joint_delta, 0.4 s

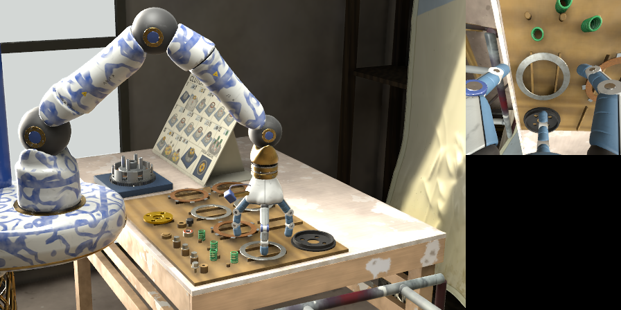R joints 22 42 14 99 -14 40 -78, 535 -95 51, 0 0 -100, 21 98 0, 119, tips 0 -68 147, 58 34 147, -59 34 147. Torso joints 531. Base. Camera 144 -1590 708, 20 94 -29, 98 -21 1

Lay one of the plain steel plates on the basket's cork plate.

R494529492500492471507501t500500500i500500500m500500500 B500500500
